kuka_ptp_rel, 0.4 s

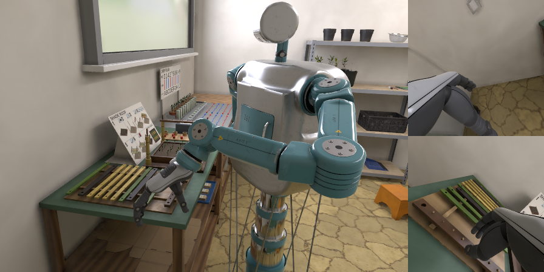R joints -21 21 -14 128 -19 -79 59, 304 -286 864, 0 0 -100, 81 -58 0, 28, tips 15 26 124, 21 68 126, 4 68 125. L joints 70 49 -74 111 43 -75 63, 515 211 1052, 0 0 -100, -100 0 0, 96, tips 15 12 123, 21 -106 124, 4 -106 125. Torso joints 416. Base. Camera 677 797 1456, -39 -86 -32, -91 41 3

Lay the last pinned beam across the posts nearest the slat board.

R: PTP_REL {A1 -0.59, A2 -0.41, A3 -0.28, A4 -2.71, A5 -1.04, A6 3.16, A7 1.24}
R: GRIP(25.7)
R: SET_thumb({thumb_x 0.1, thumb_y 1.0, thumb_z 0.1})
R: SET_index({index_x 0.0, index_y -1.2, index_z 0.0})
R: SET_middle({middle_x -0.3, middle_y -1.3, middle_z 0.2})
